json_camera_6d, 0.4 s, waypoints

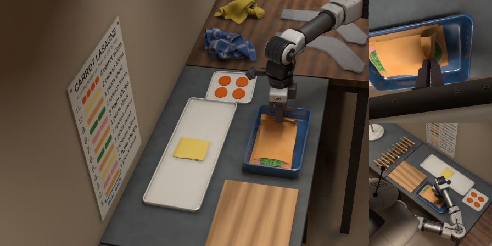R 273 -17 1704, 9 78 62, 23 -62 75, 5. Base. Camera 1980, -9 -76 -64
{"arm": {"position": [0.273, -0.017, 1.704], "rotation": [-0.970, -0.072, 0.233, 0.226, -0.623, 0.749], "gripper": 0.005}, "base": [0.000, 0.000, 0.000]}

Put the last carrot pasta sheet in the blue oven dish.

{"arm": {"position": [0.275, 0.011, 1.723], "rotation": [-0.969, -0.076, 0.237, 0.231, -0.627, 0.744], "gripper": 0.000}, "base": [0.000, 0.000, 0.000]}
